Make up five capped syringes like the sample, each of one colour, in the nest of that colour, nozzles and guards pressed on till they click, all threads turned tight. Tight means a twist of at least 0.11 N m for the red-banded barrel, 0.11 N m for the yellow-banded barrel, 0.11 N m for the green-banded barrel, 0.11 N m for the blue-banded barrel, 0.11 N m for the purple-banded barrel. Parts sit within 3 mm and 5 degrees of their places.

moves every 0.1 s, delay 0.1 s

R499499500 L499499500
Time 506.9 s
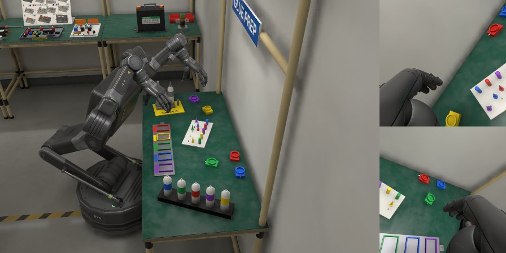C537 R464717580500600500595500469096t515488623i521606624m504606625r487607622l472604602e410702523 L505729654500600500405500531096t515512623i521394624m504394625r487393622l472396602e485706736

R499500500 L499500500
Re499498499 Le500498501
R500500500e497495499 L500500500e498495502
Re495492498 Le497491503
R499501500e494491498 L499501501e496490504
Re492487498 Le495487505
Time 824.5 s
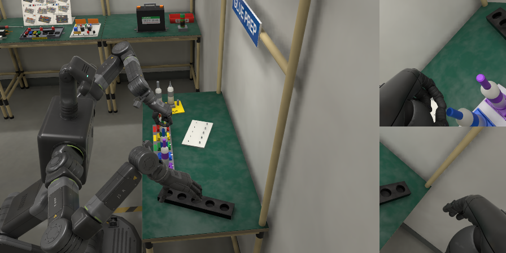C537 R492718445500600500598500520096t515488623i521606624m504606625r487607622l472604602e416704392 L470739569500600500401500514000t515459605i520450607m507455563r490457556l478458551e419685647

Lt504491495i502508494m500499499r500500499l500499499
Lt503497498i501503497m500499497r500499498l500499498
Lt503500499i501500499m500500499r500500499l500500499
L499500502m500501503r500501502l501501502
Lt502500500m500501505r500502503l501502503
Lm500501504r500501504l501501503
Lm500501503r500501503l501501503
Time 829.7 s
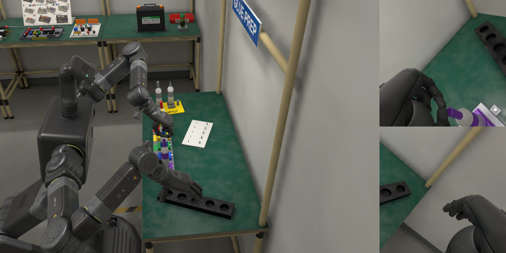C537 R493718445500600500598500520096t515488623i521606624m504606625r487607622l472604602e416703392 L472738549500600500401500514000t517460606i520448607m506455563r490457556l478458550e434678631

L499473529500498500500t500514501i498484501m500502508r500503509l501502508
L499472544500497500500i498489500m500500506
L499474557500496500500m500500506l500501504e456510540
L499478565500496500500r500500501e451516540
L499483568500496500500r500500501e450522537
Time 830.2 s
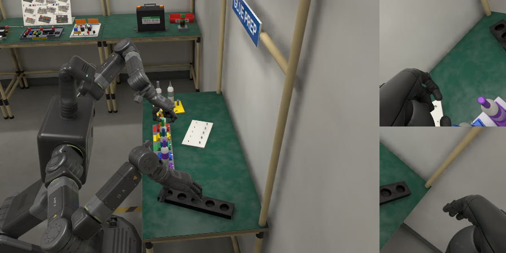C537 R493718445500600500598500520096t515488623i521606624m504606625r487607622l472604602e416703392 L473726568500600500400500509015t517475607i517432608m506456573r490460565l478461559e416681647

L500487569500496500500t500499500i500501500e452527532
L500489569500496500500e455527525
L500491569500496500500
L499493567500497500500
L499495564501497500500
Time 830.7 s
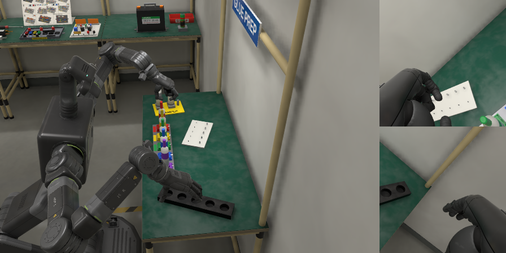C537 R492718445500600500598500520096t515488623i521606624m504606625r487607622l472604602e416704392 L473720602501600499400501503014t517474607i517433608m506456574r490460566l478461560e394695660

L500497555501497500500
L500498547501497500500
L500499535
L500499523500498500500
L500499511
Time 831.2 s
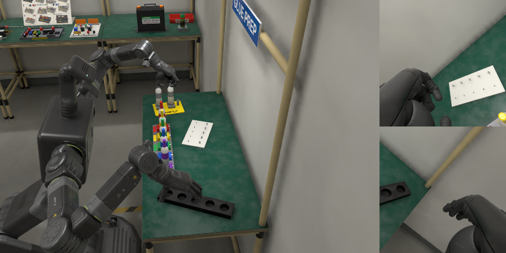C537 R492718445500600500598500520096t515488623i521606624m504606625r487607622l472604602e416704392 L472719625500600499400500499014t517474607i517433608m506456574r490460566l478461560e386701662

hold
L499499499501500500500
hold
hold
hold
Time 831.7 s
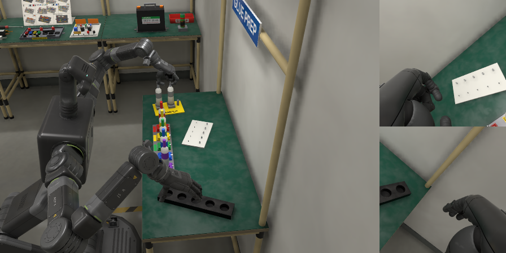C537 R492718445500600500598500520096t515488623i521606624m504606625r487607622l472604602e416704392 L472719628500600500400500498014t517474607i517433608m506456574r490460566l478461560e385702662

hold
hold
hold
hold
hold
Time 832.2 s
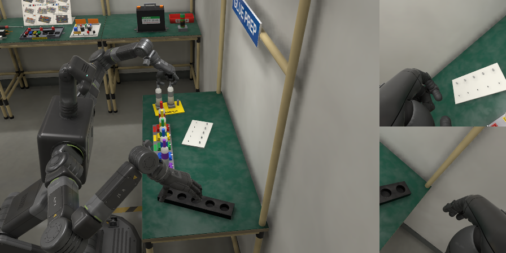C537 R492718445500600500598500520096t515488623i521606624m504606625r487607622l472604602e416704392 L472719628500600500400500498014t517474607i517433608m506456574r490460566l478461560e385702662

hold
hold
hold
hold
hold
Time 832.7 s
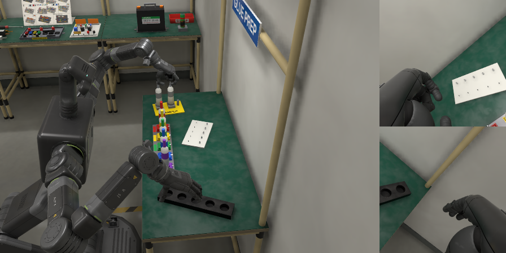C537 R492718445500600500598500520096t515488623i521606624m504606625r487607622l472604602e416704392 L472719628500600500400500498014t517474607i517433608m506456574r490460566l478461560e385702662

done
